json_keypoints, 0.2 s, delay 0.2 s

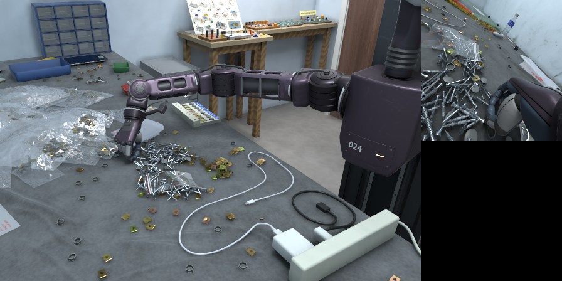R 482 -506 0, -4 8 -100, 89 46 0, 0, tips 15 34 89, 16 45 91, 6 37 55, -8 34 49, -18 33 44. Base. Camera 899 302 512, -59 -67 -45, -75 66 1
{"arm": {"points": [487.3, -515.7, 119.0, 473.2, -510.7, -0.4, 490.9, -501.5, -0.5], "thumb": [14.7, 33.6, 89.2], "index": [16.3, 45.3, 91.1], "middle": [5.5, 36.7, 54.5], "ring": [-8.2, 34.0, 49.4], "little": [-18.0, 33.5, 44.4]}, "base": [0.0, 0.0, 0.000]}

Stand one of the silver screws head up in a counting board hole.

{"arm": {"points": [493.5, -526.7, 151.6, 479.3, -521.4, 32.2, 497.1, -512.4, 32.1], "thumb": [15.8, 36.6, 88.2], "index": [16.3, 41.3, 89.1], "middle": [5.5, 37.5, 54.1], "ring": [-8.2, 34.9, 47.9], "little": [-17.9, 34.2, 43.6]}, "base": [0.1, 0.0, 0.000]}
